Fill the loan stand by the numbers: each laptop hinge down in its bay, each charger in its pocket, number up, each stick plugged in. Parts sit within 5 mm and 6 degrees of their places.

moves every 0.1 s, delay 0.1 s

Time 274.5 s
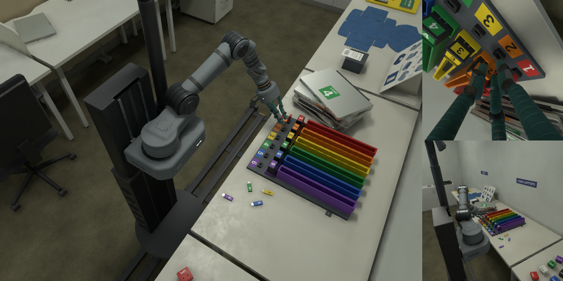C553 R589779493550580467433560543021e523673496

R500500499
hold
R500500499
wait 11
R500505501
R500509501501500500500
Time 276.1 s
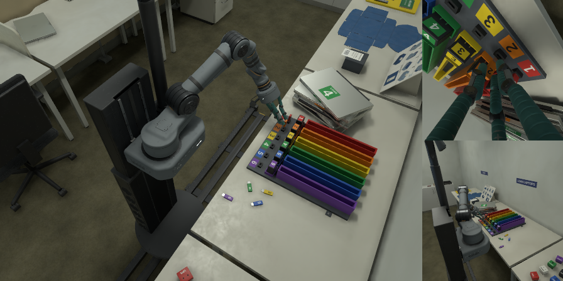C553 R589779493550580466433560543021e524674496

R500510501
R500508500
R500505500
hold
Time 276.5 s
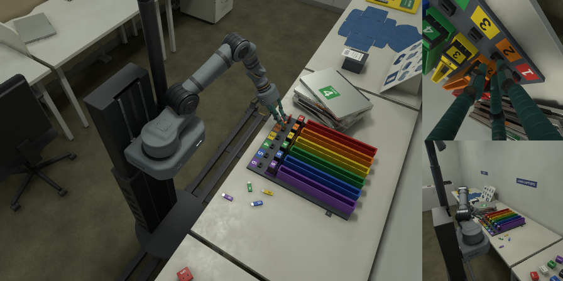C553 R589782493551580467433561544021e524676497

hold
hold
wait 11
R500506500
R501509500
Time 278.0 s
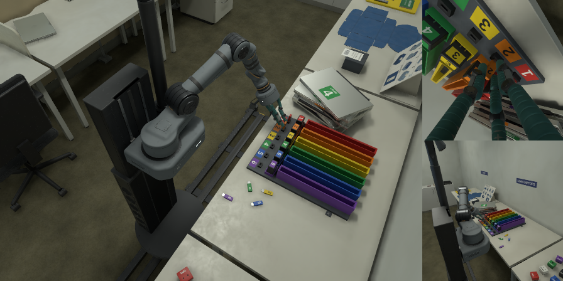C553 R589783493551580467433560544021e524676497

R502511499
R503513499
R502513499
R502511499
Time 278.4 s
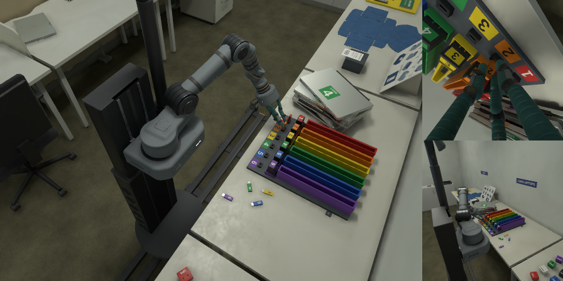C553 R589784493551579467434561544021e525678498

hold
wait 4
R501506499
R500504500
R500501500
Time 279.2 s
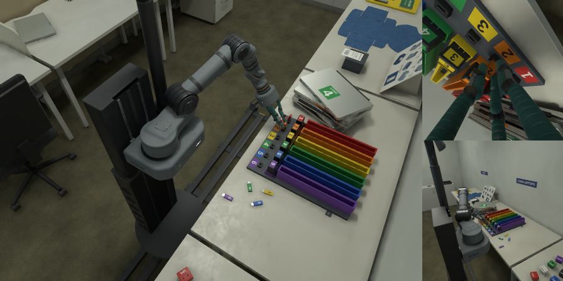C553 R589784493551579467434561544021e525677497

R500499500
hold
hold
hold
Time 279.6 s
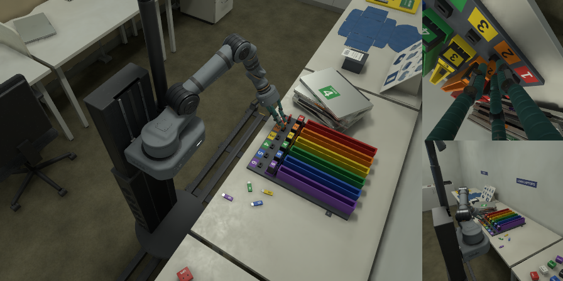C553 R589784493550580467433560544021e525677497

hold
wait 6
R499499500500500500513
hold
hold
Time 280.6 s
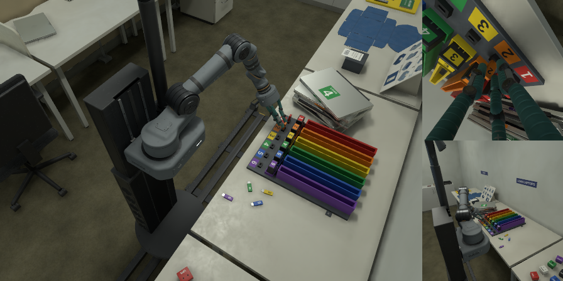C553 R589784494550580467433560544029e525676497

hold
hold
hold
R498489501
R496479503
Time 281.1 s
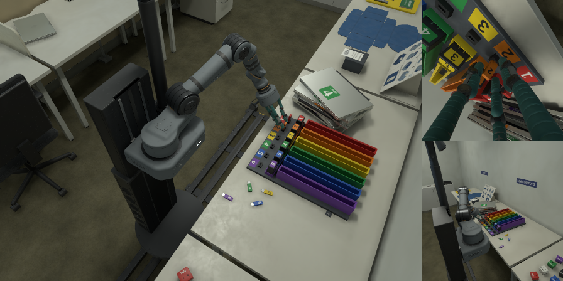C553 R589784493550580467433560544034e524675497

R495475503
R496478502
R498487501
hold
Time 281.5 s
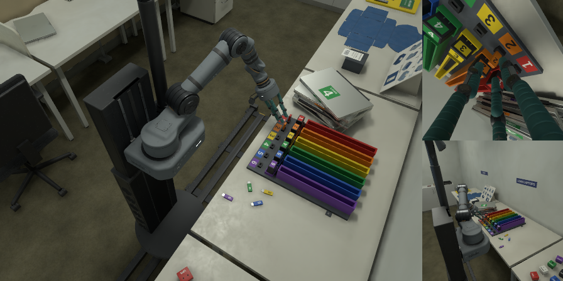C553 R587774495550580468433560544034e521668495

hold
hold
hold
hold
B500497500
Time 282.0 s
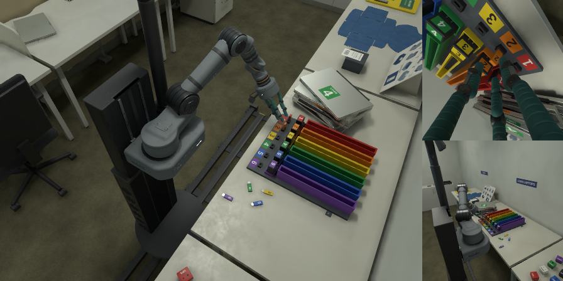C553 R587773495550580467433560544034e521668495

B500486500
B500470500
B500456500
B500446500
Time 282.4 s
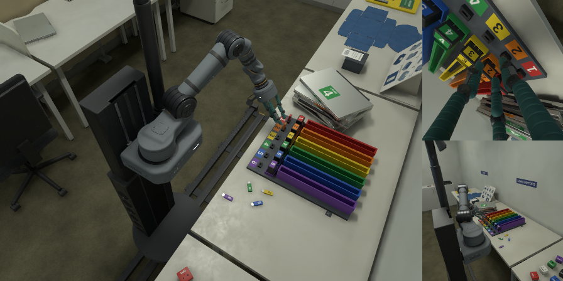C553 R579774483550580467433560544034e515668486

B500445500
B500448500
B500456500
B500470500
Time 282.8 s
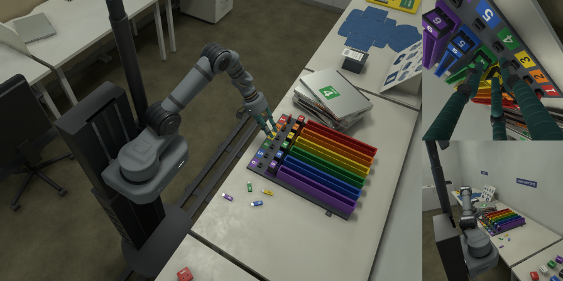C553 R567773464550580468433560544034e502668467

B500485500
hold
hold
hold
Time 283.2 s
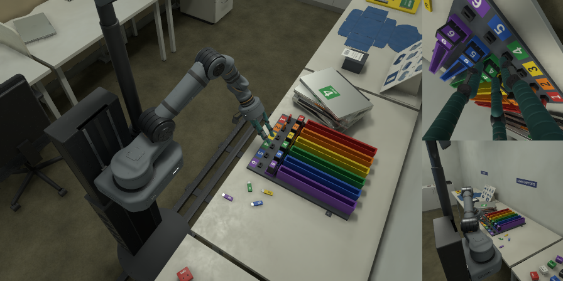C553 R566774463550580467433560544034e500668464

hold
hold
hold
R500499496501500502500
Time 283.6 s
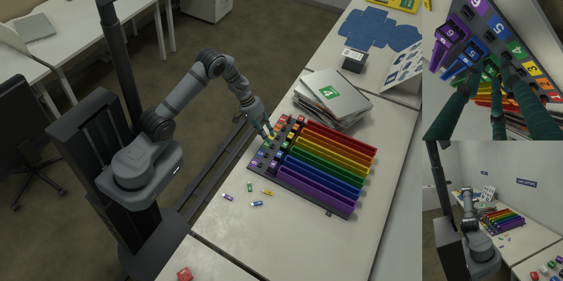C553 R566774463550580467433560544034e500668464

R500496490502500505500
R500493478505499510500
R499492470507498513500
R500492464508498515500
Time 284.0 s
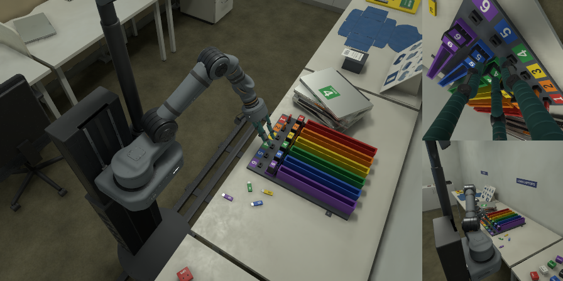C553 R566771455540588473426548546034e504661453

R499493463509499516500
R499494463509499516500
R499496462509498516500
R499498462510498516500
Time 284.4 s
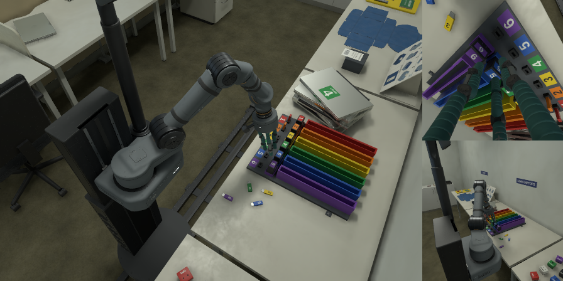C553 R565768439519597486416524549034e512655433

R499500462510498516500
R498504463510498517500
R498507465509498517500
R498511467509498516500
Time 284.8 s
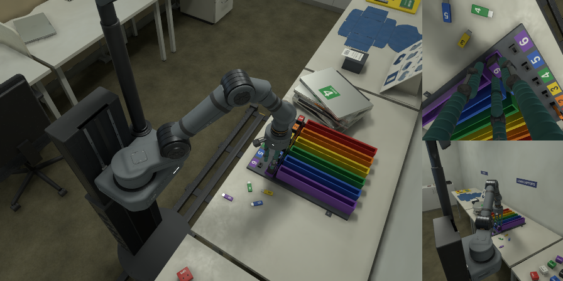C553 R565770421492600501413492548034e523658414

R498514469510498515500
R499517470510498515500
R499521470509498516500
R499524473508498516500
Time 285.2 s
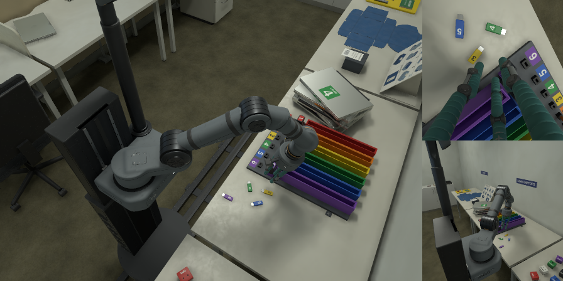C553 R564777409472595513415469543034e536673398

R499525475508499514500
R499519482507499510500
R499513488505500507500
R500506495502500503500
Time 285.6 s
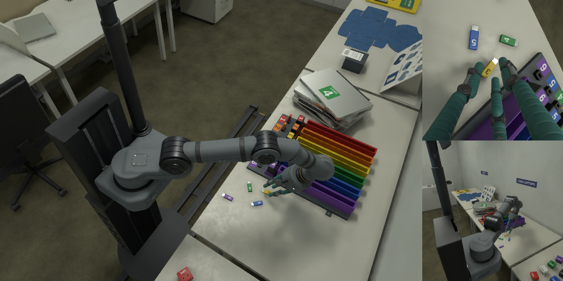C553 R563786400455586522422450538034e543695387

hold
R500500501
hold
R500501501
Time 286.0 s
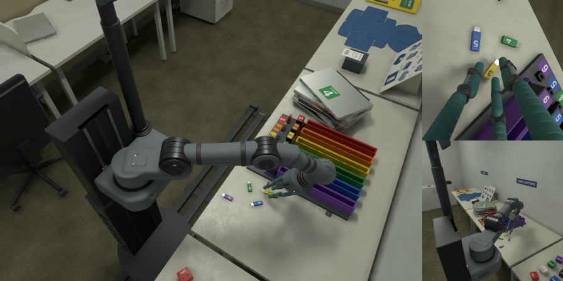C553 R563786401455587522422450538034e543696387

R501506504500497500500
R502512508500494500500
R502517508500493500500
R502518505500495500500
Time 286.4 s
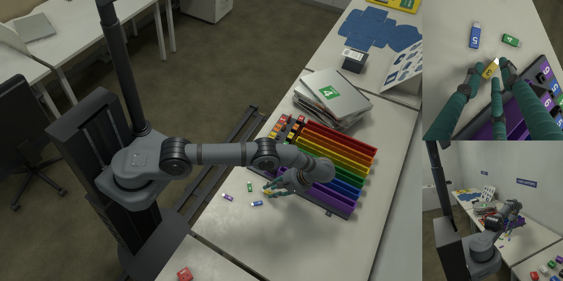C553 R564790403453586519420450532034e544703390

R501512502
hold
hold
R500502500500500500466
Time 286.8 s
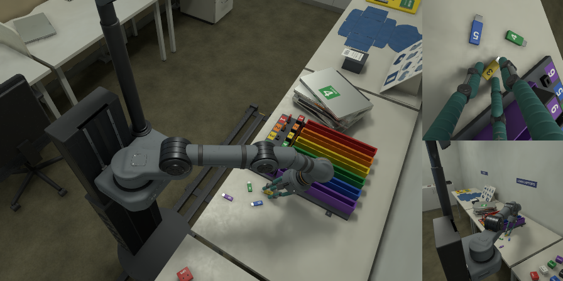C553 R564793404453587518419450531034e544708391

hold
hold
hold
hold
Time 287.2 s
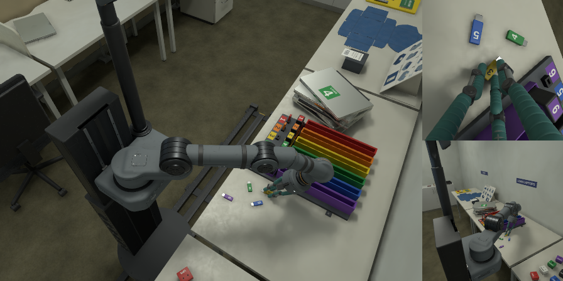C553 R564793404453587518419450530022e544708391

hold
hold
hold
hold
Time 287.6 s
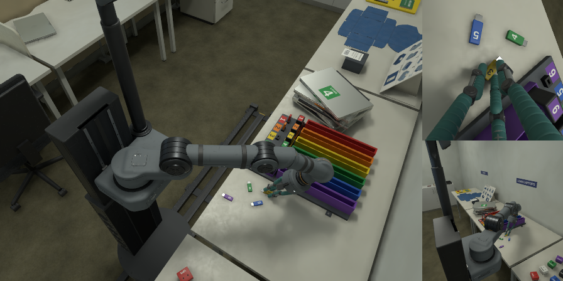C553 R564793404453587518419450530021e544708391

hold
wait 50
R501488501499500499500
R501476503498500497500
R502469509496501493500
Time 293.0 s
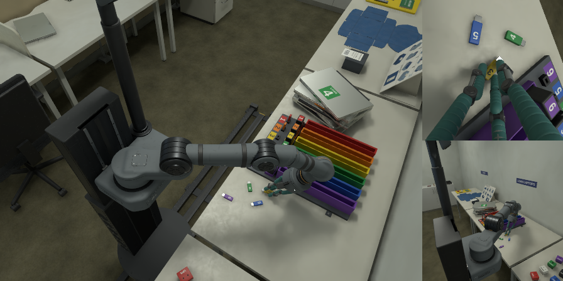C553 R565787405456589516417453532021e544699391

R503468515494501489500
R504467520493501486500
R504469522492502485500
R504472524491502484500e471451532
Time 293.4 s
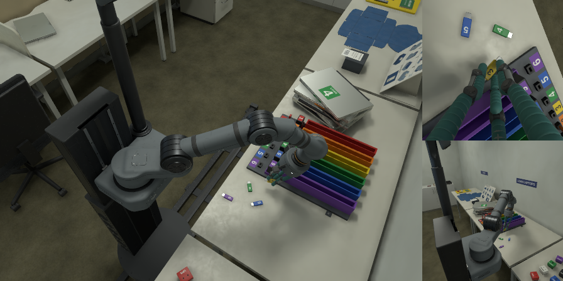C553 R567775412475596508411473537021e536672401

R505475525491502484500e471461534
R506479527491502484500
R506483529491501485500
R507488531491501485500
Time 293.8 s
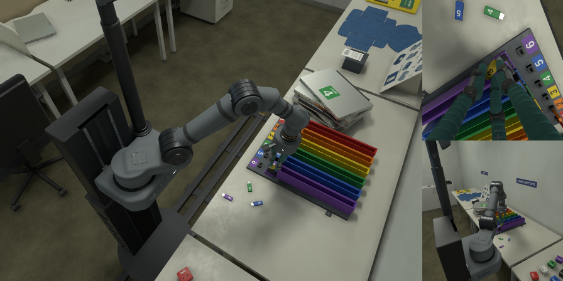C553 R569765424499600496409500541021e523658415

R507491534492502484500
R507495537492502483500
R507497538491502483500
R508499539491503483500
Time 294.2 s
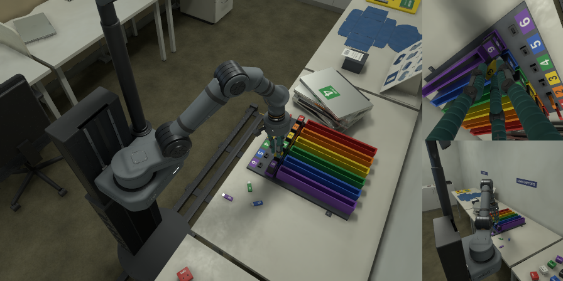C553 R572763439523596483414528542021e514655432

R508500538492503483500
R508501537492502483500
R508502537491502483500
R508505536491502483500
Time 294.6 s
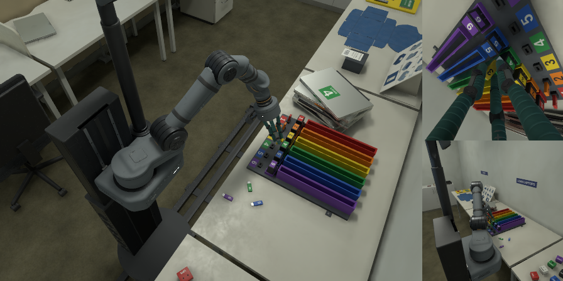C553 R575763456544585471425553539021e508661451

R508509535491502482500
R507513533492502482500
R507516532492502482500
R507521529491502483500
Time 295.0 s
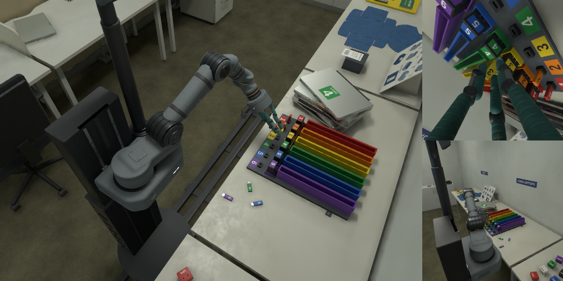C553 R578768471562567460442574533021e503678469

R506526527492502484500
R504527518494501488500
R502524509496501492500
R502515502
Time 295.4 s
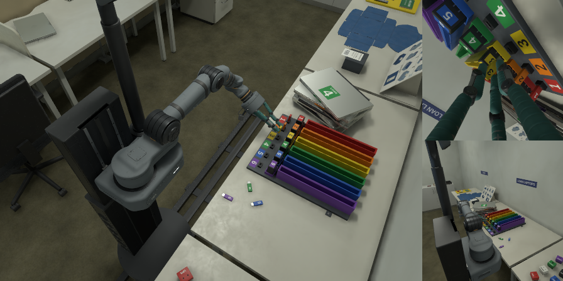C553 R580779480572551452457586527021e500703479

R501506500500500499500
hold
hold
hold
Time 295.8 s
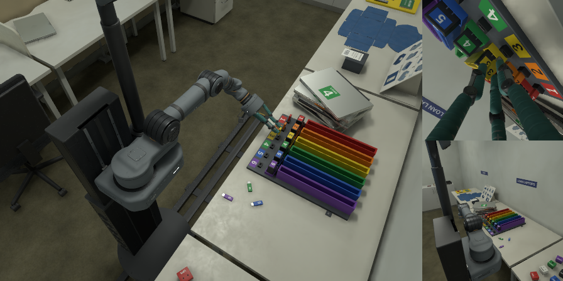C553 R580780480572550452458587527021e499705479

hold
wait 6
R499504500
R499507500
R500508500
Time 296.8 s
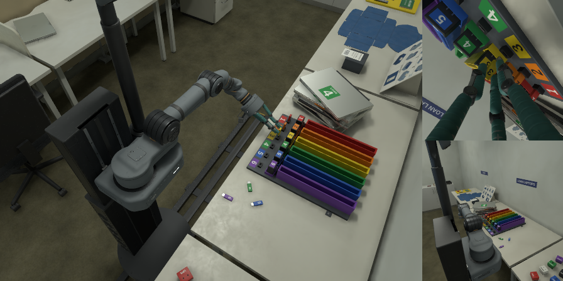C553 R580781480572550452458586527021e499707479

R500507500
R500507500
R500506500
hold
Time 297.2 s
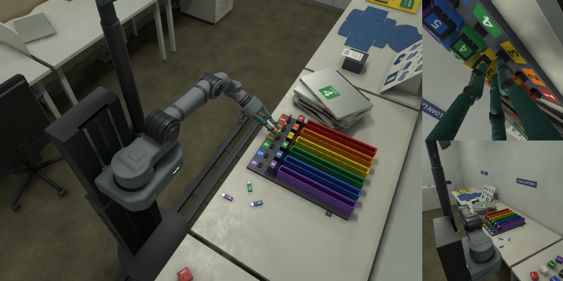C553 R580784480572550452458587527021e499710479

hold
hold
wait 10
R500507499
R501510499
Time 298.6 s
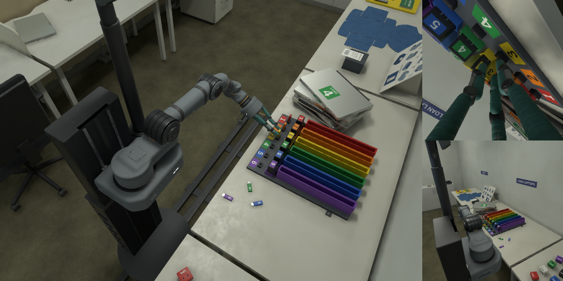C553 R580785480573549452458587527021e499711479

R501511499
R502513498
hold
hold
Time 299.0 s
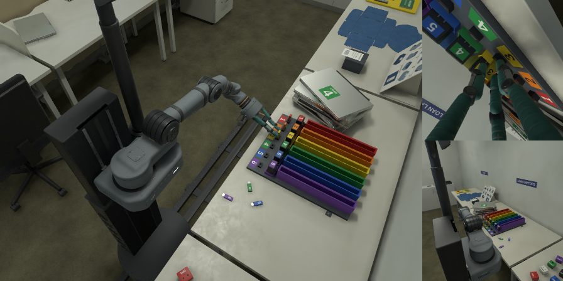C553 R580786480573548452459588526021e499714479

hold
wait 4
R500506499
R500504499
R499501499
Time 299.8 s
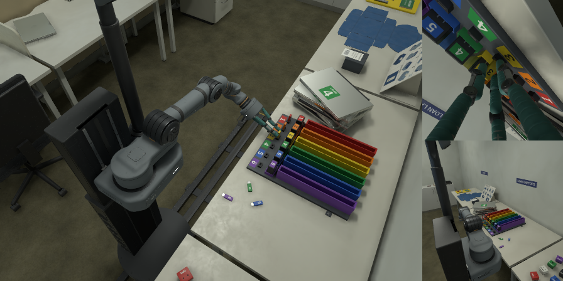C553 R580786480573549452459587527021e499713479

R499499500
hold
R499499500500500501500
hold
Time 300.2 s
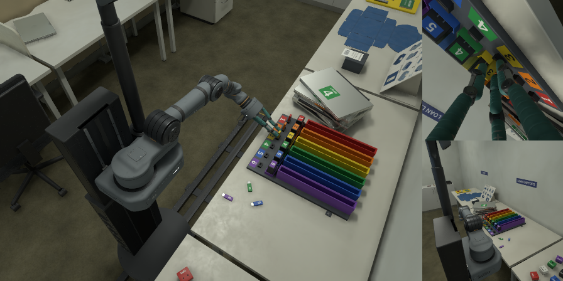C553 R580786480572550453458586527021e500711479

hold
hold
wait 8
R498499500500500500512
hold
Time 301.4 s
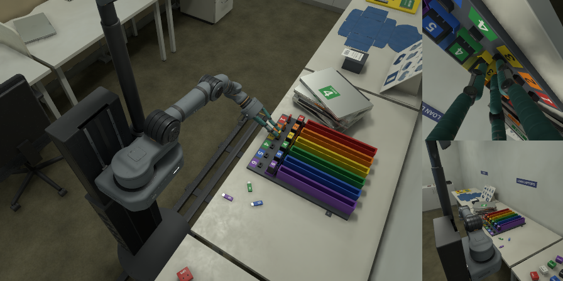C553 R580786480572550453457586527021e500711479

hold
hold
hold
hold
hold
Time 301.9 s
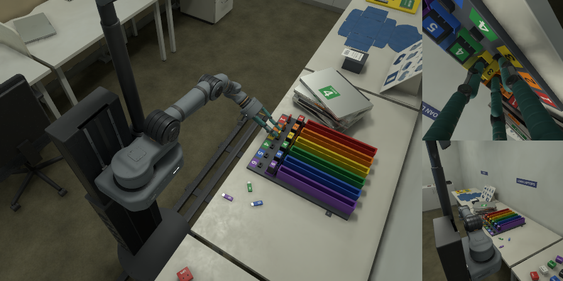C553 R580786480572550453457586527033e499710479

R498491501
R495480503
R494467505
R494458504
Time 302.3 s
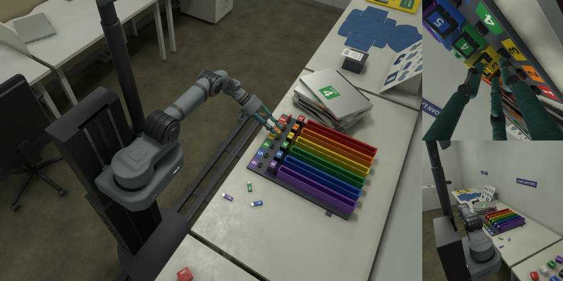C553 R578778481572550453457586527033e499702480

R496454502
R499456500e493465498
R500465499
R499476500
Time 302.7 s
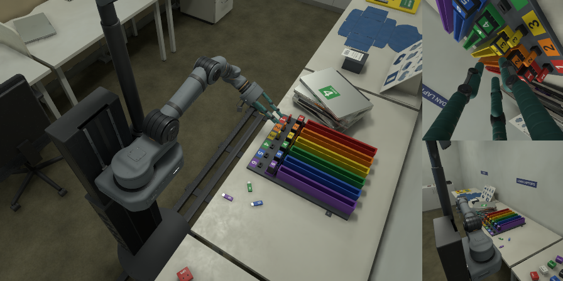C553 R577758482572551453457586527033e496686479

R500489499
R501497499
hold
hold
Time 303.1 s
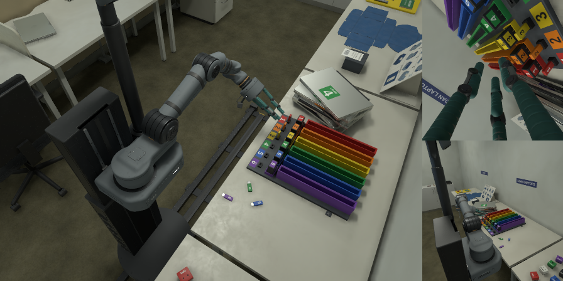C553 R577756482572551453457586527033e496684478

R500500500
hold
R500502500
R500509500e500510500
R500518500e500519500
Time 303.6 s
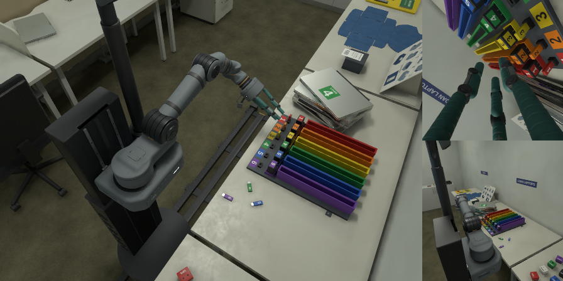C553 R577757481572550453457586527033e496686478

R500523500e500524500
R501524500e500525501
R500523500e500524501
R500519500e500520500
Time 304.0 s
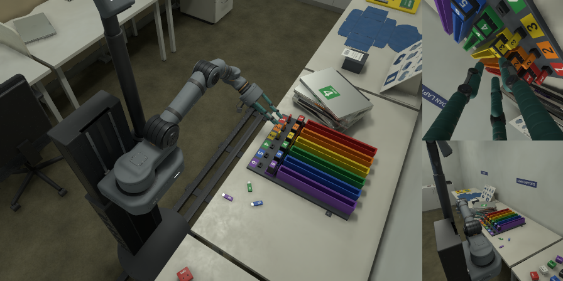C553 R577769481572550453457586527033e496697478

R500511500
hold
hold
hold
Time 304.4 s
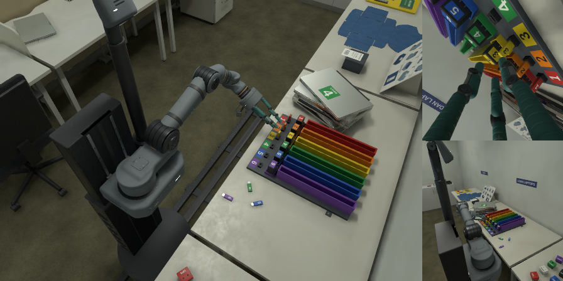C553 R578771481572550453457586527033e496699478

hold
R498500496503501502500
R496498491506503504500
R493495482510504506500
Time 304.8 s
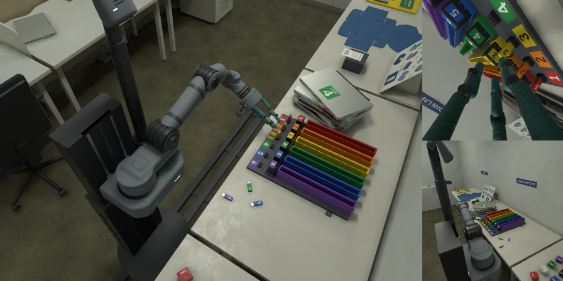C553 R577771480570554454456584531033e496695477

R489495476513505508500
R488495473515506509500
R487495474516506509500
R488496473516506509500
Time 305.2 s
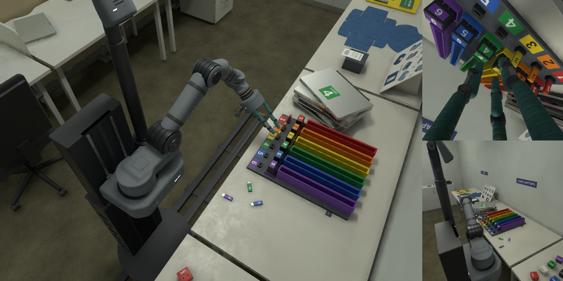C553 R572769469559571462450569551033e497678464

R488496473516506509500
R488497473516506510500
R488498474515506510500
R488499473515506510500
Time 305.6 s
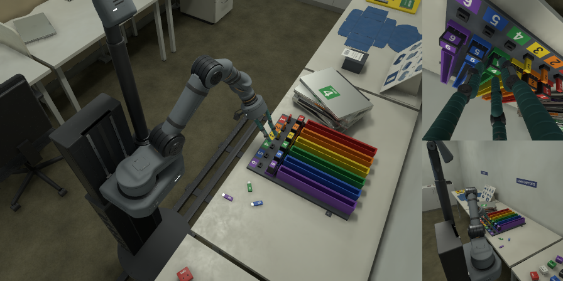C553 R565767456545587479447545572033e497665447

R487499474515506510500
R487500473516506510500
R488501474516505510500
R489501473516505510500
